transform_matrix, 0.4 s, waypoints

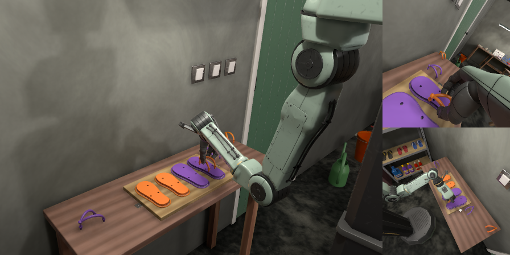R 529 -238 909, 12 -3 -99, 1 -100 3, 34, tips 20 28 149, 31 77 150, 8 84 150, -13 52 68. Camera -122 769 1616, 54 -73 -43, -79 -62 5
matrix: 0.993 0.006 0.119 0.529 0.010 -1.000 -0.027 -0.238 0.118 0.028 -0.993 0.909; gripper: 0.034; thumb: 0.020 0.028 0.149; index: 0.031 0.077 0.150; middle: 0.008 0.084 0.150; ring: -0.013 0.052 0.068

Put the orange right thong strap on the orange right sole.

matrix: 0.994 0.033 0.102 0.590 0.036 -0.999 -0.021 -0.111 0.101 0.024 -0.995 0.916; gripper: 0.019; thumb: 0.022 0.046 0.145; index: 0.030 0.069 0.148; middle: 0.007 0.077 0.147
